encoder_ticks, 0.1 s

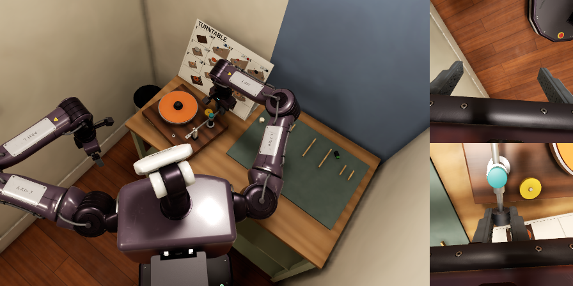R joints 107 25 -123 73 -69 21 9, 587 -195 117, 0 0 -100, 78 62 0, 22. L joints 134 68 -129 125 -84 14 72, 384 302 188, 0 0 -100, -94 -34 0, 110. Torso joints 756. Base. Camera -188 -26 1293, 46 -10 -88, -9 -99 6
3261,2334,645,2883,1268,2291,2155,22,3578,2823,581,3470,1096,2208,2871,110,756,0,0,2048

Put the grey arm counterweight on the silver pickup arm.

3263,2339,658,2918,1264,2276,2183,12,3578,2824,581,3471,1096,2208,2871,110,756,0,0,2048
